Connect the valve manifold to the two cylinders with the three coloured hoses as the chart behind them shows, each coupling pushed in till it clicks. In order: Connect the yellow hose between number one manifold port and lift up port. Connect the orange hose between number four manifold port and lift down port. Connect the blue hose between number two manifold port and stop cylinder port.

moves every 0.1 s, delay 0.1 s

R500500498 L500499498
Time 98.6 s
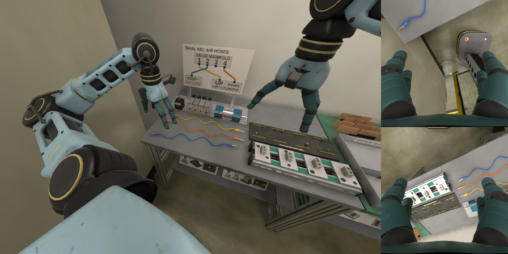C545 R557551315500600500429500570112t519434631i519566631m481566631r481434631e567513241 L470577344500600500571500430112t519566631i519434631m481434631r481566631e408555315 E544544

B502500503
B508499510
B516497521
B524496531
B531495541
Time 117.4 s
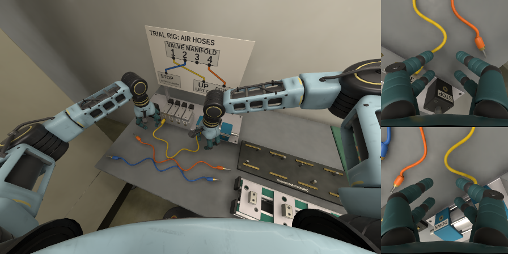C554 R518624316498600499458500591034t519475631i519525631m481525631r481475631e587538297 L449624343500600499407500462034t518525631i519475631m481475631r481525631e401571284 E498554

R518506469500539498500 L476506487500463500500
R517507468500538498500 L476506487500463500500
R517506469500538499500 L477506488500463501500e484500485
R516506472500535499500 L479506489500466501500
R515505475500531499500 L482505490500470500500
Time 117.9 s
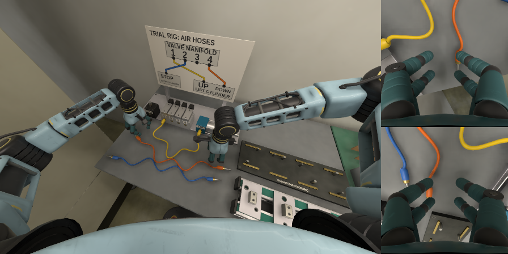C554 R526626303499600501516499599034t519475631i519525631m481525631r481475631e595538293 L438626338500600500443500418034t518525631i519475631m481475631r481525631e393572276 E498554

R511504481499523499500e506500496 L487503492500478500500
R507502487499515499500e503499498 L491502494500485500500
hold
R502501497500503500500
R501500499
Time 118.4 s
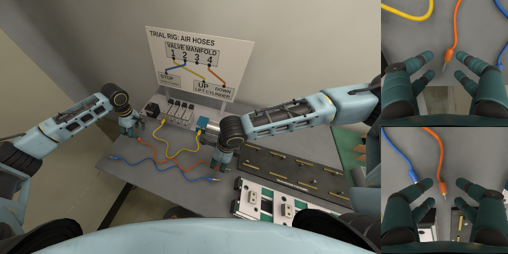C554 R529628298500600500538500593034t519475631i519525631m481525631r481475631e597538291 L434628336500600500462500407034t518525631i519475631m481475631r481525631e391572273 E498554

hold
hold
hold
R500508497500494500500t500503500i500496500m500497500r500503500 L502505495500507500500t500497500i500503500m500503500r500496500
R499516496500489500500t500507498i500490497m500489497r500511497 L504512491500514500500t500492498i500511497m500512497r500488497
R499522495500486500500t500503500i500497500m500497500r500503500 L505518488500520500500t500497500i500503500m500503500r500497500
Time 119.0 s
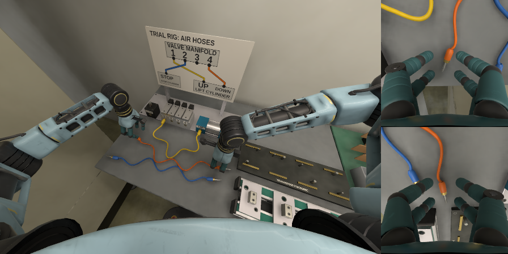C554 R529629298500600500535500594031t519476631i519524631m481524631r481476631e596540292 L434629336500600500458500409032t518524631i519476631m481476631r481524631e390573273 E498554

R499521496500487500500t500509497i500487496m500487496r500513496 L506520488500521500500t500491498i500514496m500515496r500486496
R500518497500491500500t500498501i500502501m500503501r500497501 L505518490500517500500t500502501i500497501m500497501r500503501
R500515497t500498501m500503501 L503516493500511500500m500496501
R500513498i500506502 L502515495i500493502
R500512499t500503500i500498501m500497501r500502501 L501514497t500497500i500502501m500502501r500498501
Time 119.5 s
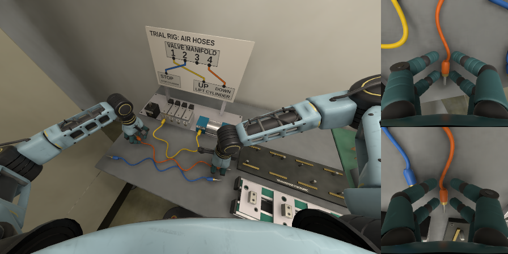C554 R529637297500600500521500598021t519480630i519518630m481518630r481482630e594543294 L436636332500600500437500422021t518520630i519482630m481483630r481517630e390575271 E498554

R501508499t500505500i500497501m500496501r500503501 L501510499i500503501m500504501r500497501
R501505499 L500506499t500496500r500496500
Rt500504500i500496500m500495500r500504500 L500502499t500496500i500504500m500505500r500495500
Rt500505500i500495500m500494500r500505500 Lt500496501i500505500m500505500r500495500
Ri500495500r500505500 Lt500496500i500505500m500505500r500495500
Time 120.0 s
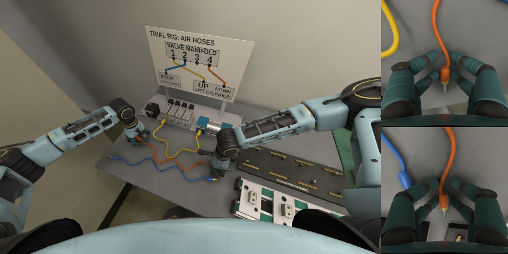C554 R529641297500600500521500598015t519485631i519516631m481516631r481484631e593545294 L436641332500600500436500423016t518516631i519484631m481484631r481516631e391576271 E498554

Rt500505500i500495500m500497500r500505500 Lt500496500i500504500m500501500r500501500
R500501499t500505500i500495500m500500499r500499500 Lt500495500i500505500r500501500
Rt500505500i500495500r500499499 Lt500495500i500505500m500500499
Rt500505500i500495500 Lt500495500i500505500
Rt500506500i500494500 Lt500494500i500505500
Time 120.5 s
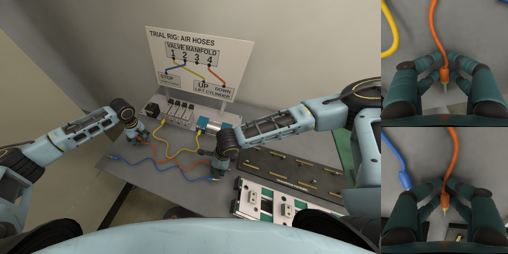C554 R528641297500600500520500598005t519490632i519511632m481516631r481485631e593545295 L436641332500600500436500423006t518511632i519489631m481485631r481515631e391576271 E498554

Rt500507499i500493499 Li500506500
Rt500503499i500492499 Lt500493499i500507499
Rt500509496i500488495m500492497r500508498 Lt500498499i500508499
Rt500522488i500470482m500473486r500526487 Lt500490495i500514494m500510497r500489496
Rt500532478i500457465m500460472r500540472 Lt500477487i500531480m500528485r500471484
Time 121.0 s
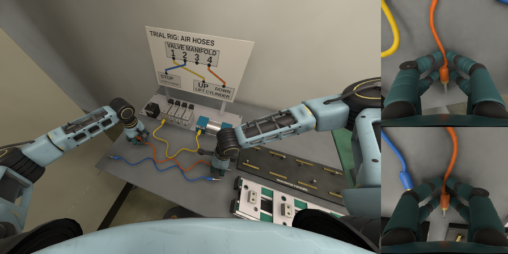C554 R528640297500600500521500598003t518490633i519510633m481514631r481486630e594545295 L436640332500600500436500423004t518510633i519490633m481484631r481515631e391576271 E498554

Rt501536474i500454458m500457466r500542467 Lt500466477i500543463m500541470r500458469
Ri500455459 Lt501464474i500546458m500543465r500458465
Rt501535475 Li500545459m500543466r500459467
Rr500539468
hold
R500501499 L500500499
hold
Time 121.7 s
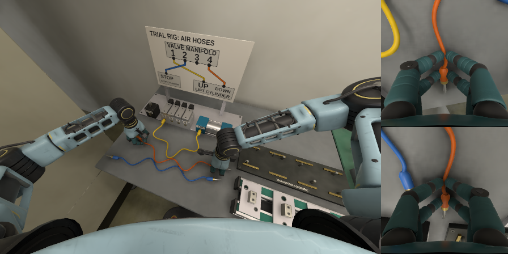C554 R528640297500600500521500598001t518491632i519508632m481513630r481489629e594545294 L436640332500600500436500423001t518509632i519492632m481487630r481510630e391576271 E498554

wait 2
R501485502 L503485499
R502472504500498500500 L507470499500502500500
R503469507500488500500 L518462498500509500500
R504478508500477500500 L529466495500518500500
R504488508500467500500 L540477494500528500500
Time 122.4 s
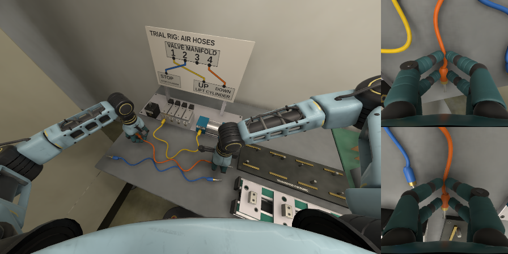C554 R529632299500600500513500599001t518491632i519508632m481513630r481489629e597541292 L440631331500600500432500427001t518509632i519492632m481487630r481510630e391574273 E498554

R504493509500463500500 L545487493500535500500
R503496509500461500500 L549494493500538500500
R503497509500461500500 L550496492500539500500
R503497509501461500500e500496499 L551497492500540500500
R504497509501461500500e499494499 L551497492500540499500e530499523
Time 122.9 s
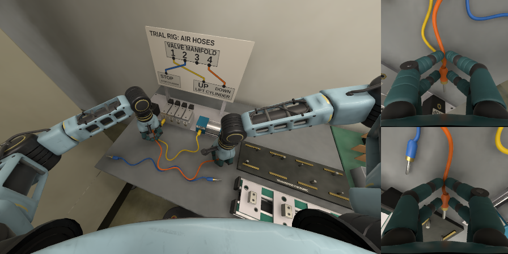C554 R531630303500600500457500590001t518491632i519508632m481513630r481489629e597539291 L461626328500600500404500473001t518508632i519492632m481487630r481510630e402575282 E498554

R504498509500461500500 L549498493500540499500
R504499509500461500500 L547499494500538499500
R503500508500462500500 L539503497500531500500
R502501507500465500500 L531507500500522500500
R503505509500476500500 L520514505500512500500
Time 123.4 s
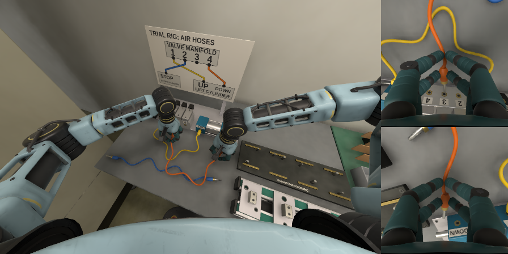C554 R532629307499600500416500555001t518491632i519508632m481513630r481489629e597537290 L479626326500600500403500525001t519508632i519492632m481487630r481510630e413574290 E498554

R504509512501487500500 L511518509
R504508510 L504515507
hold
R500501500 L500501500
hold
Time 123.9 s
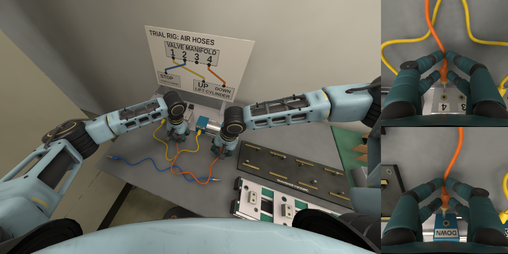C554 R534632311499600500406499535001t518491632i519508632m481513630r481489629e597539290 L485632329499600499406500535000t519508632i519492632m481487630r481510630e419576291 E498554

hold
hold
hold
R499499499
R499498499 L499499499
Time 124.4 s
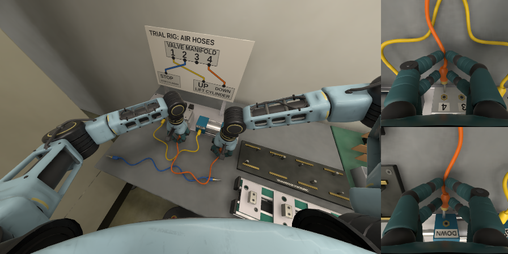C554 R533632311499600500406499535001t518491632i519508632m481513630r481489629e597539291 L485632329500600500406500535000t519508632i519492632m481487630r481510630e419576291 E498554

hold
hold
hold
R501500502500497500500 L500499503500502500500
R502500505500495500500 L501499506500504500500
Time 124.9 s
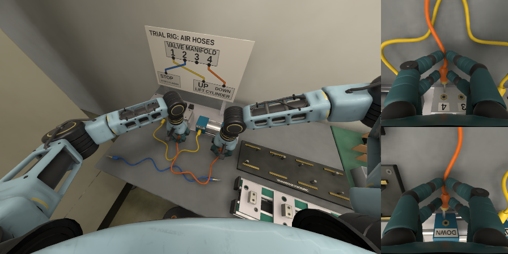C554 R533632311499600500406499535001t518491632i519508632m481513630r481489629e597539291 L485631330500600500407500536000t519508632i519492632m481487630r481510630e419576291 E498554

R503500507500494500500 L502499508500505500500
R503500507500495500500 L503499508500504500500
R503500507 L503499507
R503500507 L503500507
R503499508 L503500508
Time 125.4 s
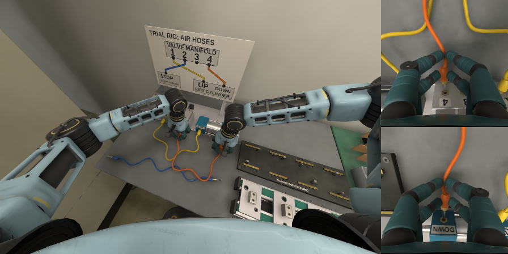C554 R535632315499600500404499529001t518491632i519508632m481513630r481489629e597539291 L486631333499600499408500540001t519508632i519492632m481487630r481510630e422575293 E498554

R504499509 L503500509
R504499510 L503499511
R504500511 L504499511
R504500513 L505499512
R505500515 L505500514500500500500
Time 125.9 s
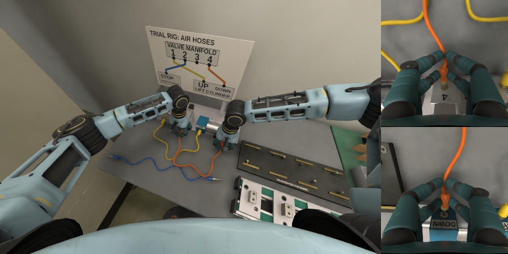C554 R537632320500600500404500529001t518491632i519508632m481513630r481489629e598540292 L488631339500600499408500540000t519508632i519492632m481487630r481510630e426574295 E498554

R506501515 L506500514
R507500517 L506499517
R508501521 L507500519
R508501522 L508501520
R506501517 L507500516
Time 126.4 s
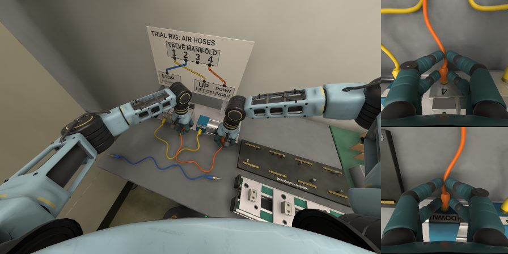C554 R539632325499600499404500528001t518491632i519508632m481513630r481489629e598541294 L490631343499600498409500541000t519508632i519492632m481487630r481510630e432573298 E498554

R505501515
hold
hold
R503500506 L502500505
R500500499t500534476i500456460m500458467r500539469 L500499498t500466476i500544460m500542467
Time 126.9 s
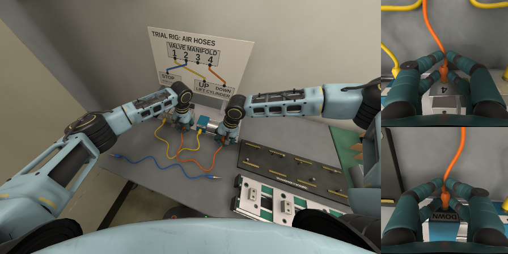C554 R539632326499600499404500528001t519491632i519508632m481513630r481489629e599542295 L491631345499600498409500540000t519508632i519492632m481487630r481510630e434573300 E498554

R500499497t500525483i500465473m500466478r500530479 L499499497t500475484i500535474m500534478r500469479
R500499498t500506495i500489492m500487494r500510495 Lt500495495i500511492m500513494r500490495
Rt500491499i500509499m500505500r500493501 Lt500510499i500491499m500495500r500507501
Rt500489500i500512500m500507501r500490502 Lt500512499i500488499m500493500r500510501
Rt500488500i500514500m500508501r500490502 Lt500513500i500486500m500492501r500511501
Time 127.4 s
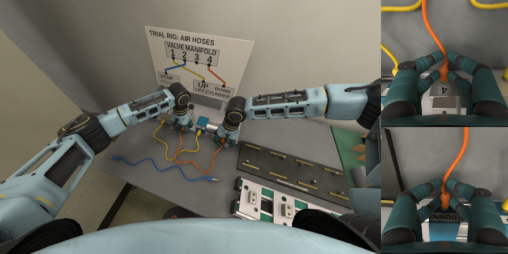C554 R538631322499600500404499529012t519485631i519513631m481516630r481485630e598541291 L489631341500600499408500540012t519515630i519487630m481484630r481515630e428574295 E498554

Rt500493500i500509500r500493501 Lt500506501i500491501m500494501r500507501
Rt500499500i500503500m500502500r500498500 Lt500501501i500497501m500498501r500502501
R499497497i500499500 L499497497
R499487497m500499500 L499485497i500501500m500501500r500499500
R498477496500501500500t500499500i500501500m500501500r500499500 L496472495500499500500t500504500i500496500m500496500r500504500
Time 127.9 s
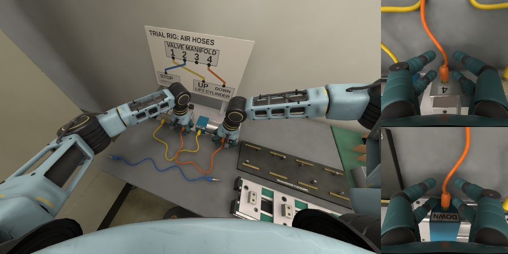C554 R538630322499600500404499529025t519480631i519521631m481521631r481479631e598540290 L489630340499600499408500540026t519521631i519479632m481479631r481521631e428573295 E498554

R496472492500506499500i500501500e502486496 L485470490500491500500
R492474485500512500500m500501500e500486497 L470476484500480500500e467494493
R487484478500521500500e497490500 L455489478500469500500
R483495472499529500500e495496503 L444498475500462500500
R481503469499534500500e489499507 L439504473499458500500
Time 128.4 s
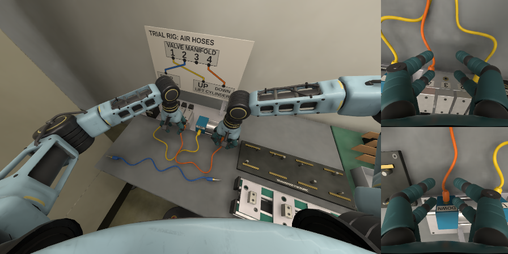C554 R534622315499600500413499550027t519478631i519521631m481522631r481478631e599535289 L476621334500600500400500510034t519525631i519475631m481475631r481525631e412572290 E498554

R480506468499536500500 L437506472499457500500
R480506468500537500500 L438507471499457501500
R481506467500537500500 L438507471499457501500
R482505467500537500500 L438507471499456501500
R482506467500537500500 L438506471499456501500
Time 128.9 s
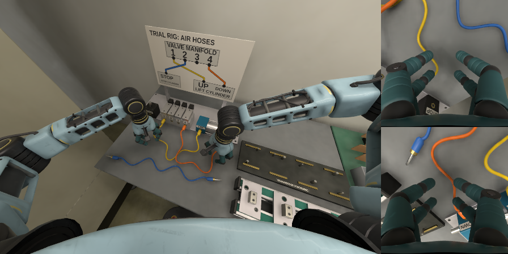C554 R525624301500600500453500588027t519478631i519522631m481522631r481478631e594536293 L448624322501600500415501447034t519525631i519475631m481475631r481525631e390572272 E498554

R481506467500537501500e481504511 L438506471499456501500
R481506467500536501500 L440506472500458501500
R483505470500533501500 L444505474500461500500
R486505474499529500500 L451504476500465500500
R490503481499521500500 L464503482499474500500
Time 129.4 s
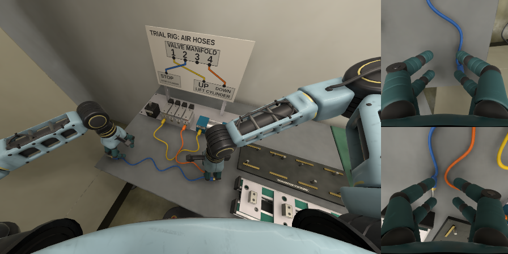C554 R517627288500600501504499600027t519478631i519522631m481522631r481478631e585538298 L423627310501600501463501407034t519525631i519475631m481475631r481525631e376562250 E498554

R494502487500514501500 L477502488499483501500
R498501494500507501500 L489500494
L497499497500497501500
hold
hold
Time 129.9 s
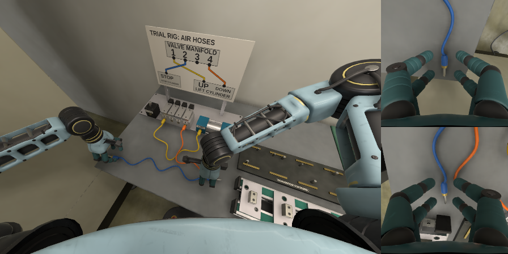C554 R515627285500600500517500599027t519478631i519522631m481522631r481478631e583540299 L416627307500600500478500402034t519525631i519475631m481475631r481525631e374558245 E498554

hold
hold
hold
R502500499
L502500499
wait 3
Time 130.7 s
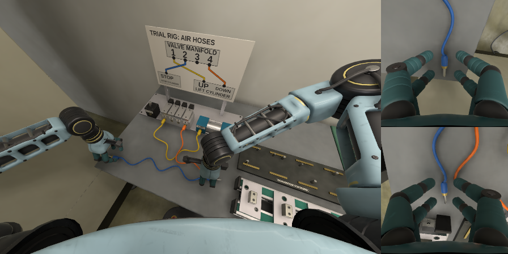C554 R516627285500600500517500599027t519478631i519522631m481522631r481478631e584540299 L417627307500600500478500402034t519525631i519475631m481475631r481525631e374559246 E498554

R502511498500498500500 L501511499t500499500i500501500m500501500r500499500
R502522498500496500500t500506498i500491497m500490497r500510497 L501521500t500493498i500510497m500510497r500490497
R502527499500495500500t500503500i500498500m500497500r500503500e493514504 L501526500t500497500i500504500m500503500r500497500
R502524500t500508498i500487496m500487496r500513496e493512503 L501524499t500492498i500513497m500512497r500488497
R502520499501498500500t500498501i500502501m500502501r500498501e494508503 L501520499t500501501i500498501m500498501r500502501
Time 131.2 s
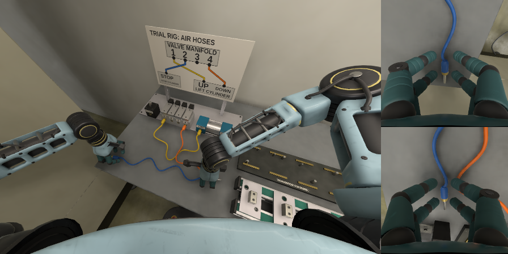C554 R516635285500600500512500599018t519483630i519517630m481516630r481484630e581544300 L417635308500600500478500402023t519520631i519481630m481481630r481519630e374562247 E498554

R501517498t500506498i500490497m500490497r500510497 L501517498t500496501i500504501m500503501r500497501
R501511498t500502501i500500502m500500502r500500502 L501511499t500497501i500502501m500502501r500498501
R501506499 Lt500495500
Rt500501502i500500503m500505502r500495502 Lt500494500i500505500m500505500r500495500
Rt500503501i500498502 Lt500494500i500505500m500504500r500495500
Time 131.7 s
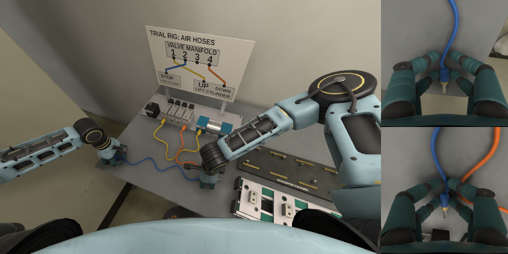C554 R516640285500600500511500599010t519486631i519513630m481515631r481485631e580546301 L417640308500600500478500402013t519515631i519486631m481485631r481515631e375563248 E498554

Rt500504500i500497501m500502500 Lt500495500i500505500m500502500r500501500
Rt500505500i500495500 Lt500494500i500505500m500499500r500501500
Rt500505500i500494500 Lt500494500i500505500
Rt500505500 Li500506500
Rt500505500i500494500 Lt500493499i500507499
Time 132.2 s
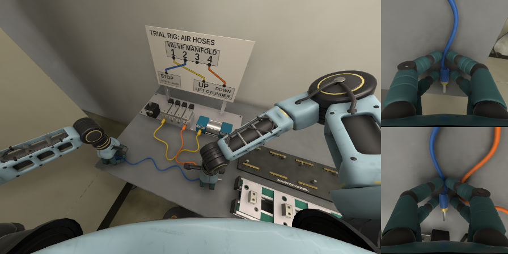C554 R516640285500600501511499599002t519491631i519509632m481517631r481483631e580546301 L417640308500600500478500402004t519509632i519489632m481485631r481516631e375563248 E498554

Rt500506499i500493499 Lt500492499i500503499
Rt500507499i500492499 Lt500490495i500513494m500511496r500489496
Rt500506497i500491496m500494498r500506498 Lt500478487i500532481m500529485r500470485
Rt500518490i500472483m500475488r500526488 L500501499500499500500t499468477i500546464m500542470r500457470
Rt500529480i500458466m500460474r500541474 L500501499t499466474i500548458m500543465r500456464
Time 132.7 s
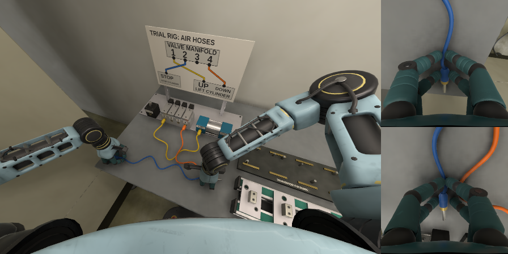C554 R516640285500600501511499599000t519494632i519508632m481513630r481486630e580546301 L417640308500600500478500402002t519507632i519490632m481489630r481513631e375563248 E498554

Rt500533475i500453457m500458467r500543466 Lm500542466r500456465
Rr500542467 Li500546459
Rt500532476m500460468
R500499499i500455458 L501498499
R499488500 L502485501
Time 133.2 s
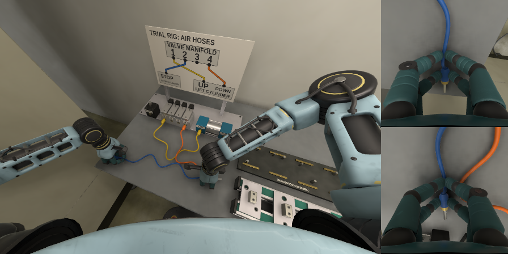C554 R516640285500600501511499599000t519495631i519507632m481511629r481487630e580546301 L417640308500600500479500402001t519507632i519490632m481489630r481513631e375563247 E498554

R496474503 L503471504500502500500
R490462509500497500500 L507465511500509500500
R483459516501492501500 L510469518500518500500e505501517
R473468525502482502500 L513479523500527500500
R465480532503473502500 L513487524500534500500t499466475
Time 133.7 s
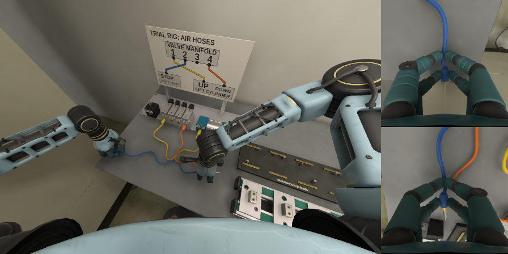C554 R510626290499600502502499600000t519495631i519506632m481511629r481487630e579539301 L419628314500600500461500408000t519507632i519490632m481490630r481513631e376563252 E498554

R459491537504467502500 L513494524500538500500
R456495539505465503500e468501507 L514497525500539500500
R456497539505465503500e468503506 L515497526500540500500
R456498539505465504500 L515497526500540500500
R456498540505464504500 L515497526501540500500
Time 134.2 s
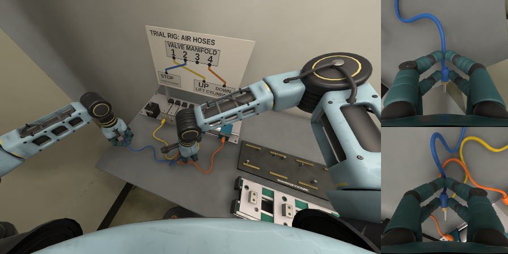C554 R491624307494600505452493587000t519495631i519506632m481511629r481487630e566539303 L426626325500600499416500446000t519507632i519491632m481490630r481513631e382568263 E498554

R456498540505464504500 L516498527501539500500
R456498540505465504500 L516498527501539500500
R457498539505465504500 L515498526500539500500
R463501536505468503500 L514498524500539499500e518500523
R471504532505472503500 L514500523501538499500e517498521
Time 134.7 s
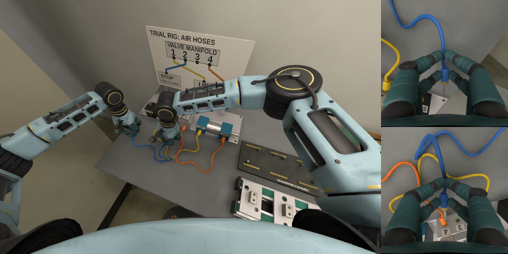C554 R472623325486599505414486550000t519495631i519506632m481511629r481487630e551547303 L432626337500600499400500504000t520507632i519490632m481490630r481513631e390570273 E498554

R482511526504482502500 L512502522501531500500
R492516521 L512506520501522500500
R500520517 L510512517501512500500
R503520514 L508516514
R504514508501500501500 L505513509
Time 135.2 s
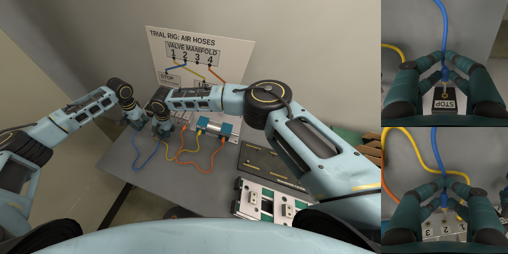C554 R467629334484599505408483535000t519495631i519506632m481511629r481487630e544553302 L436629345501600499406501535000t520507632i519490632m481490630r481513631e396570279 E498554

L502507503
R502501500
hold
L501499499
hold
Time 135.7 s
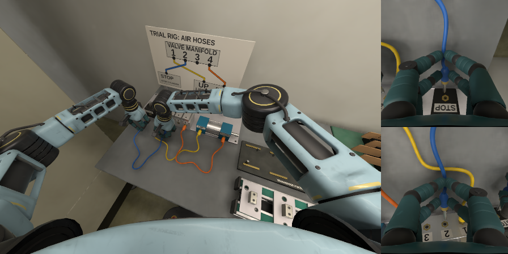C554 R468632336483598506408482534000t519495631i519506632m481511629r481487630e544555302 L437632347500600500406500535000t520507632i519490632m481490630r481513631e398572281 E498554

hold
R502499503498501501500 L502498504499499501500
R503498506495502502500 L504498508
R504498508494503502500 L505498510
R504499508495502502500 L505499509
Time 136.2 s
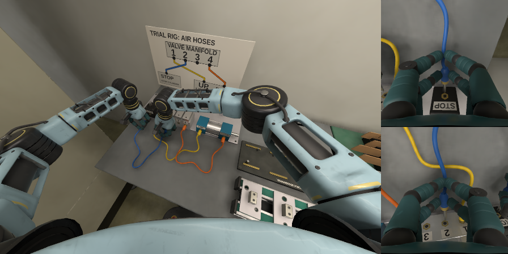C554 R468632338482598501409483537000t519495631i519506632m481511629r481487630e543557302 L437631350500600499406500535000t520507632i519490632m481490630r481513631e401571283 E498554

R504499508 L504499508
R504499508499501501500 L504499507
R504499508 L504499508
R505500509 L505499509
R506500510 L506499510
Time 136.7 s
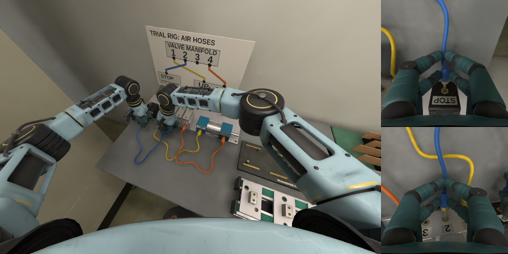C554 R469631342481598499409483539000t519496631i519506632m481511629r481487630e542558301 L439631354500600499406500535000t520507632i519490632m481490630r481513631e405571286 E498554

R506500511 L506499510
R506499512 L506499512
R507500514 L506499513
R507500515 L507499514
R508500517 L508499516
